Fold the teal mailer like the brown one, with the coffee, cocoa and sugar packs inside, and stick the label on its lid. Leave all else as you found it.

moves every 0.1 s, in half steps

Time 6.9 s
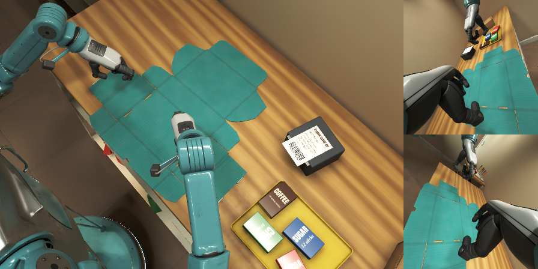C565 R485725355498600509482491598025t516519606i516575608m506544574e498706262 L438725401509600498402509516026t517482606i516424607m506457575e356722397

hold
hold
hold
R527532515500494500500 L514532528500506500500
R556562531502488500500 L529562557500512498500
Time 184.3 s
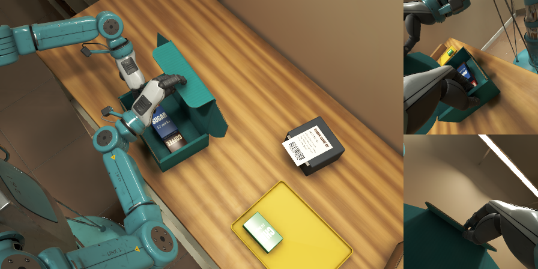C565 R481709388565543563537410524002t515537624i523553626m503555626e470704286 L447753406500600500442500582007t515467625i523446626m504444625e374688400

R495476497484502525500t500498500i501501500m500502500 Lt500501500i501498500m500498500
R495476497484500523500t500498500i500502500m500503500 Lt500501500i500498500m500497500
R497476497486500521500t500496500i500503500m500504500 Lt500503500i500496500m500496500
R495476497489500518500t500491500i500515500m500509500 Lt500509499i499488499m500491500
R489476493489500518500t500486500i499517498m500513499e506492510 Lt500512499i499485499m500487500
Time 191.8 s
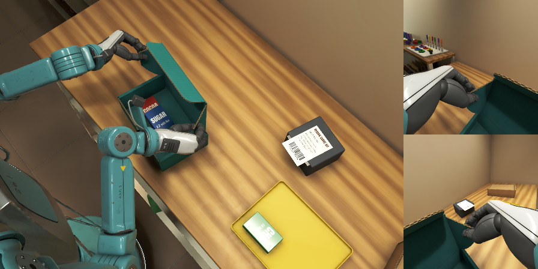C565 R492721362534567566588501453000t517539624i524551625m506551625e451715274 L457721417574567503505499400000t517459624i522447625m505448624e353711379

R472500530 L518500461i497520490m500510495e516506483
R478500532498498501500t505529486i496483491m500490494 L521500464e520504486
R484502521t504530485m500493495 L517500473500504502500
R491502512
Rt499529486m499491495
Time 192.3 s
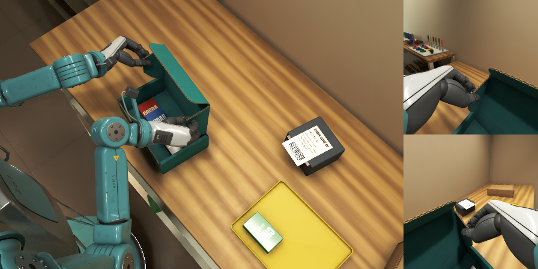C565 R489720366536568564588499452000t520540624i518554625m503550624e448715279 L458720412573568505507500400000t519460624i523445626m505449624e356712376

R494502509 Lt500471486m500507496
R494502507501492502500t499521491i501485494m501494497 Lt500477490i497516493m500506497
R500502500503482503500t499508498i501495499m499497499 L503502495498516500500t500492497i499506498m500502499
R506502491503472503500t499500500i500501500m499500500e539500450 L498502500498526500500t500501500i501500500m500499500
R510502484501468502500t500499500i499501500m499501500e550496438 L495502505498530500500t500501500i501499500m500499500
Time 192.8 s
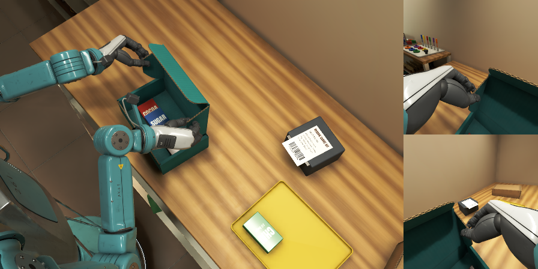C565 R490721364528568568592500462000t520538625i519556625m504551624e452715275 L458721413573568497497499400001t520462625i523443626m505448624e353711379

R513502483500468500500t500499499i499502499m499502499 L494502509498532500500t499501500i500499500m500498500
R515504483500470500500t500498499i500502499m499503499 L495502513500530500500t499502499i500499499m500497500
R516502485500472500500t499494500i500505500m500508501 L494502517500526500500t499505499i500496499m500493500
R520500486502474500500t497489500i501512500m500514501 L495500519500526500500t497512500i500489499m500488501
R520498486502476500500t496485501i501519500m501517502 L494498523500524500500t497516500i499483498m499483501
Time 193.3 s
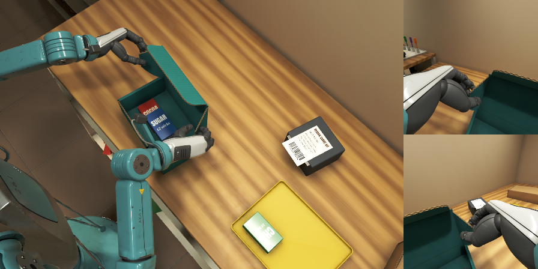C565 R493721360510567574599500486018t518530624i519565625m503562624e462713260 L456721416571568479472499404018t518470624i523435625m505438625e345705389

R517492480500480500500t497487500i503517500m501515501 L490492524498520500500t497514500i498482498m499485501
R515482473500484500500t498492500i502507500 L482482524498516500500t498508500i498491500
R511472466500488502500i501500500 L472472522500510500500i499499501
R506468460500492502500i500497500e529478458 L464466520498506500500i500503501
R502472459504496507500t499499500e522478454 L463472516492506498500i500503501e460468527
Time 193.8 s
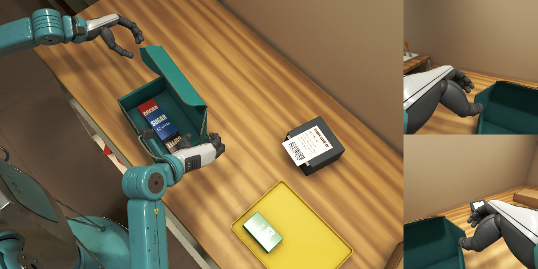C565 R495715352500567574600502498039t516520624i521575625m504574625e469708249 L449715422568567470462498408040t516481624i521424625m504426625e338698398

R497482464509496515500 L466480512484506498500
R491494471513494522500 L468494504476504496500
R490504475516496527500 L471504499468504494500
R487506476517496529500 L474510496464506495500
R487508478517496531500 L474508496464506495500
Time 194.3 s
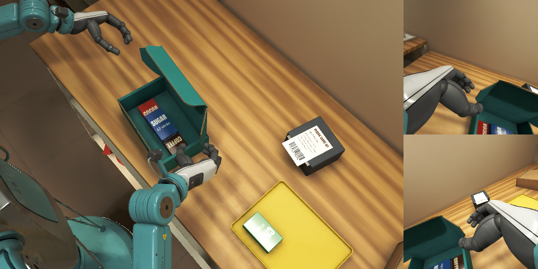C565 R492713345483554582597524504039t515519624i521574625m504574625e470704236 L442714421568554451457476413040t515481624i521425626m504426625e329691402

R487508478517494531500 L474506496466504496500
R485508478517494529500 L474508496466504496500
R485508478517496529500e495476453 L474508496464506495500
R487510478517496531500 L475510494464506495500
R487510478519496532500 L475508494464504495500
